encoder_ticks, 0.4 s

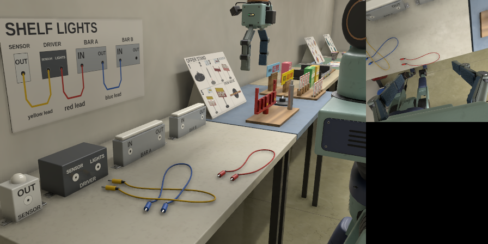R joints 38 16 0 112 0 51 -38, 368 -263 1067, 0 0 -100, 0 -100 0, 138. Torso joints 429. Base. Camera -6 777 1200, 50 -83 -27, -86 -52 0
2481,2234,2050,3328,2047,2631,1618,138,429,0,0,2048

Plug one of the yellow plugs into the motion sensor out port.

2433,2241,2071,3363,2048,2579,1665,98,429,0,0,2048
